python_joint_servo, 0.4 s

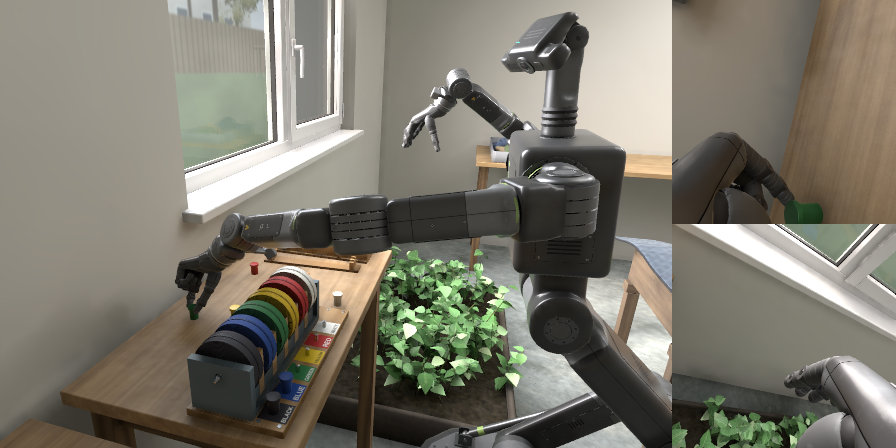R joints 116 98 -73 123 -99 99 -136, 331 -470 304, -1 0 -100, 91 -42 -1, 96, tips 15 -12 123, 21 106 124, 4 106 125, -13 107 122, -28 104 102. L joints 89 22 -106 47 67 -36 5, 741 230 34, 23 39 -89, -86 51 0, 10, tips 15 -27 124, 16 -59 126, 7 -44 69, -9 -40 61, -20 -40 54. Torso joints 255. Base. Camera 191 988 534, 26 -91 -33, -96 -28 1
right.servo_j([2.018, 1.703, -1.272, 2.141, -1.736, 1.729, -2.369])
right.gripper.move(0.096)
right.move_thumb(0.015, -0.012, 0.123)
right.move_index(0.021, 0.106, 0.124)
right.move_middle(0.004, 0.106, 0.125)
right.move_ring(-0.013, 0.107, 0.122)
right.move_little(-0.028, 0.104, 0.102)
left.servo_j([1.550, 0.376, -1.849, 0.828, 1.170, -0.628, 0.091])
left.gripper.move(0.010)
left.move_thumb(0.015, -0.027, 0.124)
left.move_index(0.016, -0.059, 0.126)
left.move_middle(0.007, -0.044, 0.069)
left.move_ring(-0.009, -0.040, 0.061)
left.move_little(-0.020, -0.040, 0.054)
torso.move(0.255)
base.move(0.000, 0.000, 0.000)

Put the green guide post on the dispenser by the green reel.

right.servo_j([2.020, 1.703, -1.269, 2.141, -1.734, 1.732, -2.370])
left.servo_j([1.682, 0.463, -1.862, 0.987, 1.232, -0.711, 0.061])
left.gripper.move(0.000)
left.move_thumb(0.017, -0.043, 0.120)
left.move_index(0.018, -0.045, 0.121)
left.move_middle(0.007, -0.044, 0.065)
left.move_ring(-0.009, -0.041, 0.057)
left.move_little(-0.021, -0.040, 0.052)
